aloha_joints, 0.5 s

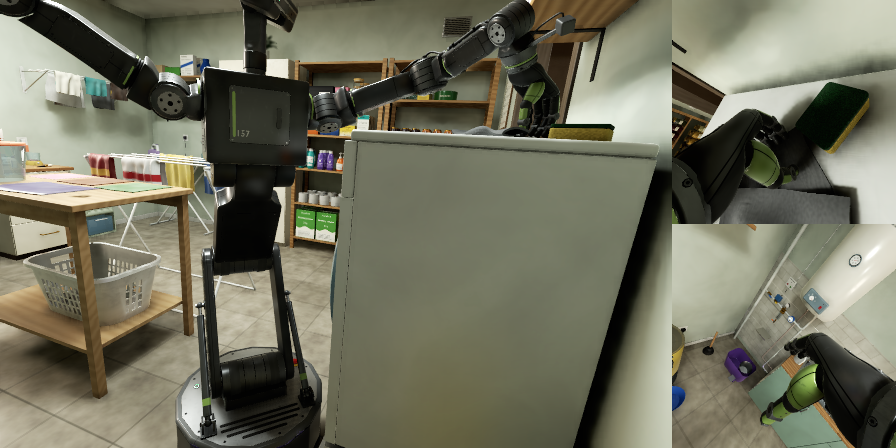R joints 157 60 -87 105 92 -115 55, 333 -329 1436, 24 -7 -97, 91 -33 25, 96, tips 15 -12 123, 21 106 124, 4 106 125, -13 107 122, -28 104 102. L joints 122 48 -115 65 71 -103 94, 546 497 1192, 0 1 -100, -5 -100 -1, 42, tips 15 -18 124, 21 -75 126, 4 -75 125, -13 -76 122, -28 -78 109. Torso joints 471. Camera 1027 -208 1135, -87 43 -24, 43 90 6
[2.122, 0.835, -2.010, 1.132, 1.243, -1.792, 1.639, 0.44, 0.015, -0.018, 0.124, 0.021, -0.075, 0.126, 0.004, -0.075, 0.125, -0.013, -0.076, 0.122, -0.028, -0.078, 0.109, 2.734, 1.055, -1.524, 1.828, 1.597, -2.006, 0.967, 1.00, 0.015, -0.012, 0.123, 0.021, 0.106, 0.124, 0.004, 0.106, 0.125, -0.013, 0.107, 0.122, -0.028, 0.104, 0.102, 0.471]

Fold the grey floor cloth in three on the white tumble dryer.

[2.116, 0.839, -2.009, 1.140, 1.242, -1.787, 1.645, 0.44, 0.015, -0.018, 0.124, 0.021, -0.076, 0.125, 0.004, -0.075, 0.125, -0.013, -0.076, 0.122, -0.028, -0.078, 0.109, 2.732, 1.054, -1.525, 1.827, 1.596, -2.004, 0.967, 1.00, 0.015, -0.012, 0.123, 0.021, 0.106, 0.124, 0.004, 0.106, 0.125, -0.013, 0.107, 0.122, -0.028, 0.104, 0.102, 0.471]
